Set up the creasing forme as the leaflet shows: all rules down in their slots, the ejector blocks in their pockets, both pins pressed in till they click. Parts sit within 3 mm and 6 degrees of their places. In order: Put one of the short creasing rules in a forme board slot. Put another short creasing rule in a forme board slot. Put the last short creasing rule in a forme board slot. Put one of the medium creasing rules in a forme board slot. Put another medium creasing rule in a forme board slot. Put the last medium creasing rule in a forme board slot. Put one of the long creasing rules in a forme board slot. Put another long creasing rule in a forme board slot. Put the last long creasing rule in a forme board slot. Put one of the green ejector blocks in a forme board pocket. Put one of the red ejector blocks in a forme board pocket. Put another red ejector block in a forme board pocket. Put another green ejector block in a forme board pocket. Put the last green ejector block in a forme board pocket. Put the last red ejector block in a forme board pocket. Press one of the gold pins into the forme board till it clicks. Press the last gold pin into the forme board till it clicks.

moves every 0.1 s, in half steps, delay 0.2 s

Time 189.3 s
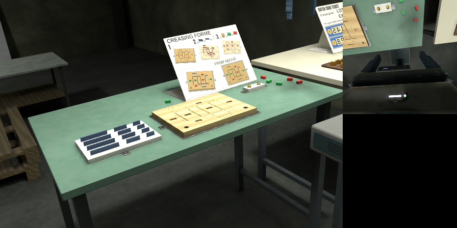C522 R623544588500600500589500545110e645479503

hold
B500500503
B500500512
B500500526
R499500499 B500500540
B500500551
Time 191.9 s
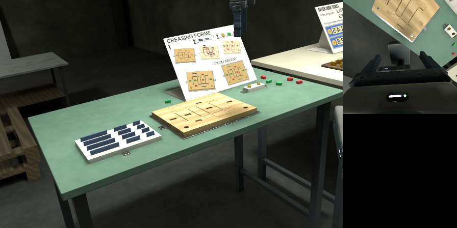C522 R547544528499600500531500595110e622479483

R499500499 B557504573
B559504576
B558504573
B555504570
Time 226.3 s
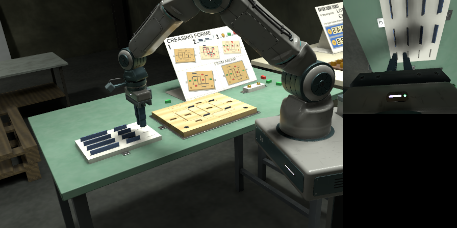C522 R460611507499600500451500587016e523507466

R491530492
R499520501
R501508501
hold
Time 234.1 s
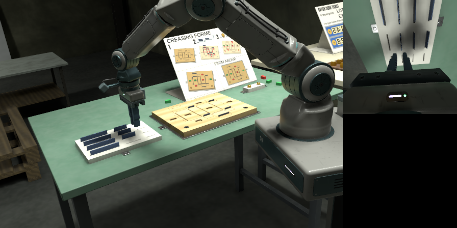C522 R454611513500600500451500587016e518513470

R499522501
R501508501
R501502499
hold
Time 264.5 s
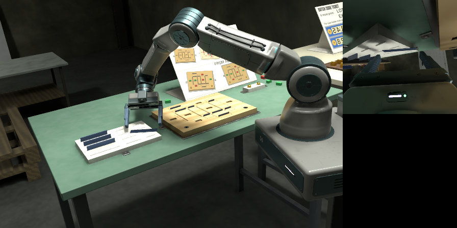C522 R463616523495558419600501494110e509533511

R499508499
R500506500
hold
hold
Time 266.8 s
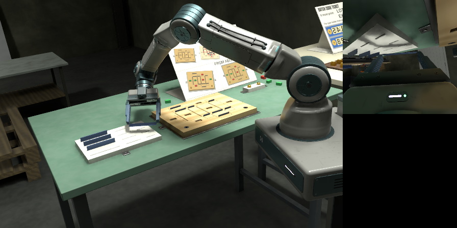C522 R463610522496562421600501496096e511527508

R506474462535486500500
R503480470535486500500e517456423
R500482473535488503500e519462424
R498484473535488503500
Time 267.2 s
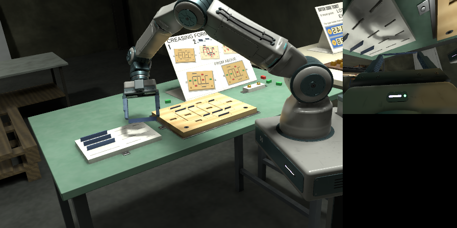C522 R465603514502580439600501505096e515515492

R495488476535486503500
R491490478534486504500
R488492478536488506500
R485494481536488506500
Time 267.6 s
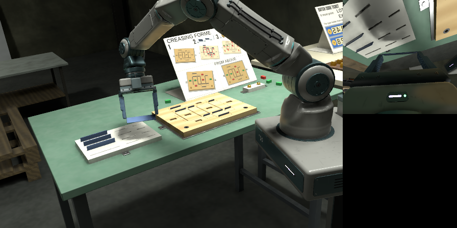C522 R463601508505592462599501515096e520509478

R482496481534488507500
R478500482534488507500
R475500482536488509500
R471502481534486510500
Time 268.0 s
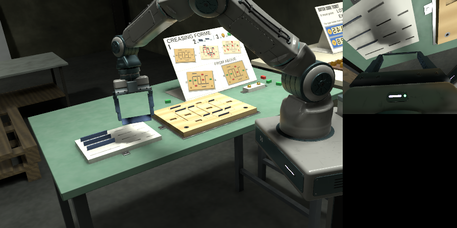C522 R460600504502599487597501523096e524507465

R468504481534486510500
R465506481533488512500
R461508477533488512500
R460512476534488513500
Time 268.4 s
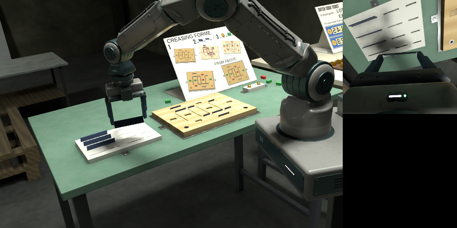C522 R453600500495599512594501533096e526509453

R457514473533486514500e505540428
R455514472532486516500
R452518469532488516500
R452528466532488516500
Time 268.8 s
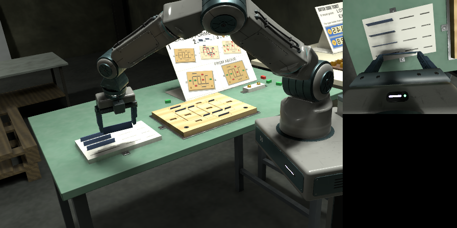C522 R444603495483592534591501542096e527517438

R455536466530488515500
R472540477519492509500
R491540492
R499526501
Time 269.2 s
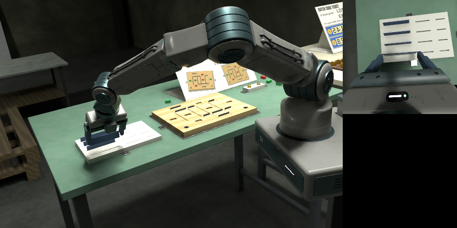C522 R435610488472582550587500549096e526530426

R500512503499500501500
hold
hold
hold
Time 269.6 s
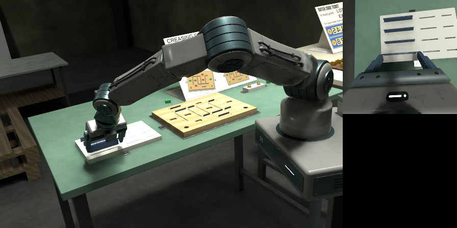C522 R435614488471582550587501549096e525531426

hold
hold
R500500500
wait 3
R501502501503500500500
R500506503
R500508503
R500508503
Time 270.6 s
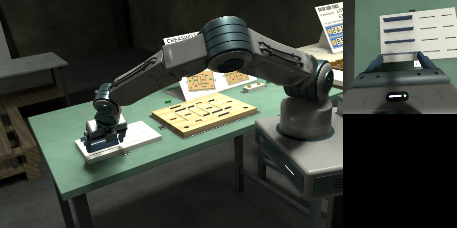C522 R435614489471581551587500549096e525532425

R500510500
R500512500
R500510500
R501510499
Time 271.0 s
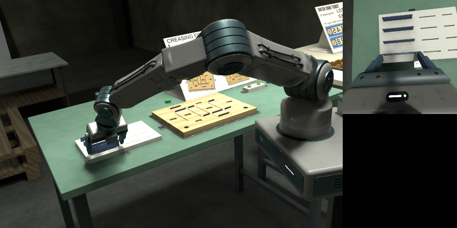C522 R435616489471581551587500549096e525533425

hold
R501502499
hold
hold
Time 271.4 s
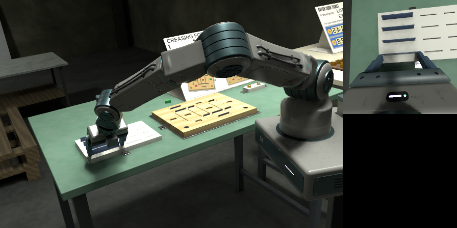C522 R435618489471581551587500549096e524534425

R501500499500500500514
R501500499500500500509
hold
hold
R500496500
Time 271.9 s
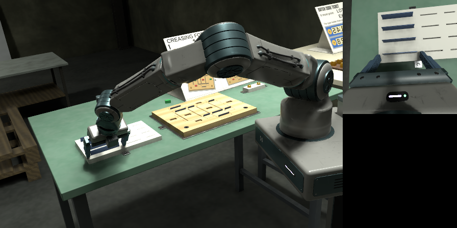C522 R435618489471581551587500550106e524534425

R500490500
R500478500
R500468500
R500462500
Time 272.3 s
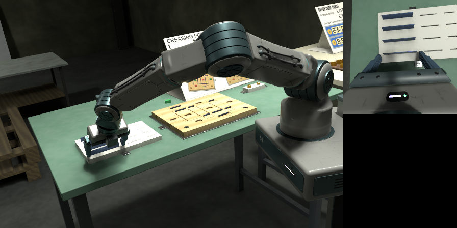C522 R435616489471581551587500550105e525533425

R499464501
R499472501
hold
hold
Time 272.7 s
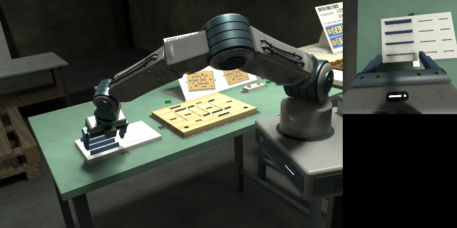C522 R435609489471581551587500550105e527529426

R500500500
hold
R500498500497492497460
R501494501494480495460
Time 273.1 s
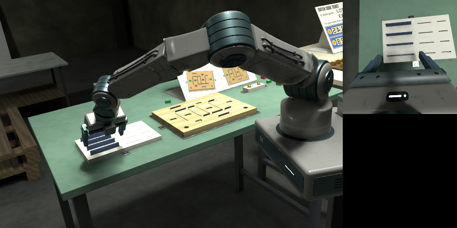C522 R435608489471581551587500550105e527529426

R500490503490470493460
R500492503488466492460
R499494501490464490460
R499498504488464489482
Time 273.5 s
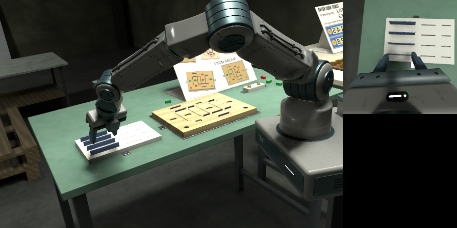C522 R435607489466585540576500565034e527519435

R497500503488464489500
R499504504491464489500
R499506501492464488500
R499506501492466488500
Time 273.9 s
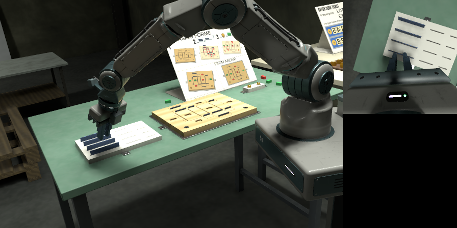C522 R434607490464590524556500583016e526510450

R500506503492466488500
R500508503492464488500
R499508501494464486500
R499506501497464486500e484506535
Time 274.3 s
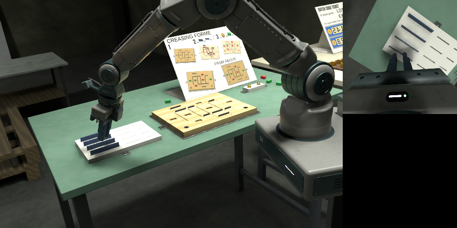C522 R434608490468594511532500595016e524507462

R500508500497464486500
R500508500497464486500
R500508503500466486500
R500508503501466487500
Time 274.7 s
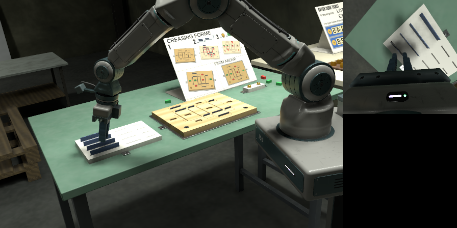C522 R434610490477597502506500600016e521509470

R500508500501464487500
R500508503502464486500
R499508501502464486500
R499508499502464486500
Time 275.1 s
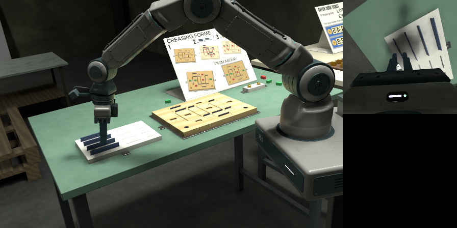C522 R434612491487599498480499598016e517513474

R500508500504466487500
R500508500505468488500
R500512500505476491500
R500520500
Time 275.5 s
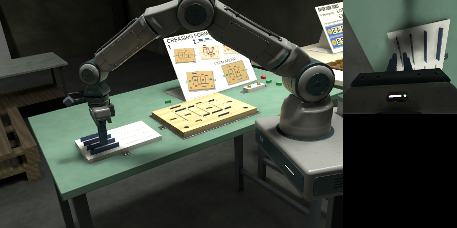C522 R434613491497600499455500589016e513517476

R500522500
R500512500500500500500
R500504500
hold
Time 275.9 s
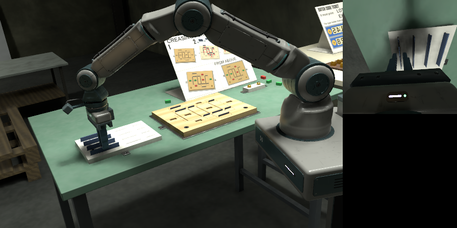C522 R434617491499600500451499587016e511520476

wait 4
R500500500500500500484
hold
hold
hold
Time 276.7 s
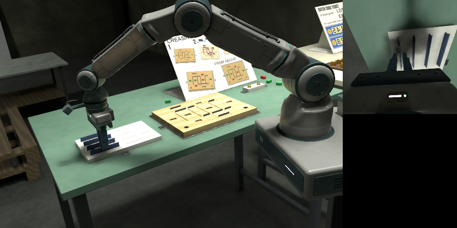C522 R434617491499600500451499587001e511520476

R500492500
R500476500
R507462507500506500500
R520460516500518500500
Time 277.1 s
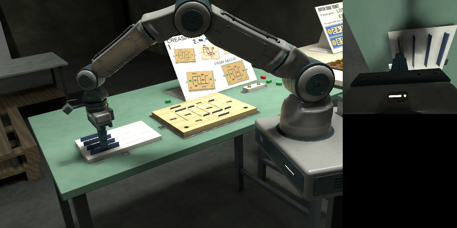C522 R434615491499600500451499587001e512519476

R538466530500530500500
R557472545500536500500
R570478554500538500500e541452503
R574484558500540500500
